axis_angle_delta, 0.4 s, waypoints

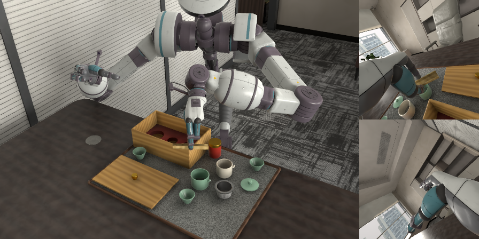R 706 -304 1149, 51 85 14, 75 -52 41, 119, tips 21 -14 152, 30 130 154, 6 130 155. L 779 47 939, 34 -1 -94, -91 -27 -33, 9, tips 21 -37 153, 23 -79 155, 9 -55 79. Camera 1836 263 1760, -81 -19 -55, -21 98 -4

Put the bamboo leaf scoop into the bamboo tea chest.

right position: 0.0 0.0 0.0
left position: -8.6 -9.7 0.2; rotation: 0.14 -0.31 -0.94 25.9; gripper: 0.0; thumb: 0.0 -0.8 -0.2; index: 0.1 0.8 -0.2; middle: 0.0 0.0 0.0
